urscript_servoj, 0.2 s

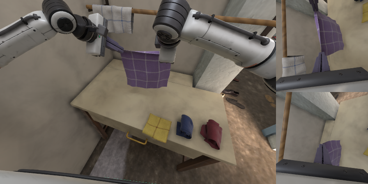R joints 89 18 -75 99 42 -106 -13, 595 -90 1118, 70 -21 -68, -68 7 -73, 2. L joints 83 49 -68 105 68 -62 -46, 619 140 1117, 66 -38 -65, -68 7 -73, 2. Torso joints 392. Base. Head 6 49. Camera 148 8 1358, 66 7 -75, 10 -100 0
servoj([1.5540, 0.3125, -1.3038, 1.7313, 0.7410, -1.8524, -0.2324]) # right
rq_move(251) # right
servoj([1.4528, 0.8491, -1.1931, 1.8255, 1.1935, -1.0859, -0.8099]) # left
rq_move(251) # left
set_torso([0.392])
set_base([0.000, 0.000, 0.0000])
set_head([0.0993, 0.8502])

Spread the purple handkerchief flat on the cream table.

servoj([1.5510, 0.2468, -1.3141, 1.6267, 0.7287, -1.8380, -0.2284]) # right
rq_move(255) # right
servoj([1.4428, 0.8331, -1.1880, 1.7068, 1.2730, -1.0567, -0.9567]) # left
rq_move(255) # left
set_base([0.000, 0.000, -0.0001])
